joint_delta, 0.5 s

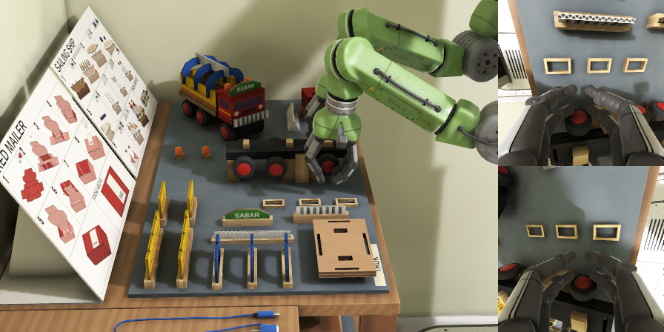R joints -19 -18 31 102 41 -124 -118, 448 -82 58, 28 5 -96, -96 1 -28, 11, tips 18 -14 146, 18 14 146, -18 21 148, -18 -20 148. L joints -16 -1 11 109 128 142 -39, 450 78 56, 14 -10 -99, 99 -1 14, 11, tips 18 14 146, 18 -14 147, -18 -18 148, -18 19 148. Torso joints 748. Base. Camera 577 1554 833, 2 -89 -46, -100 -1 -3

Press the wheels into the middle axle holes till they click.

R544630475375492531441501t500500500i500500500m500492498r500505498 L536624475368548442507501t500500500i500499500m500504499r500495499 B500500500
